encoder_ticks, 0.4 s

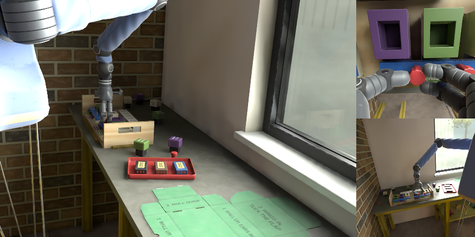R joints 102 -6 -125 93 -53 10 -52, 664 208 932, 0 0 -100, -49 -87 0, 16, tips 0 -20 158, 15 19 160, -15 18 159. Torso joints 844. Base. Camera -479 -1319 1518, 71 65 -28, 69 -72 6
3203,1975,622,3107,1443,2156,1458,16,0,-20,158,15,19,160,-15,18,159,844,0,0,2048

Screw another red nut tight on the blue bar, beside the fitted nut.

3142,2014,706,3098,1349,2105,1958,2,0,-11,154,15,10,156,-15,12,157,844,0,0,2048
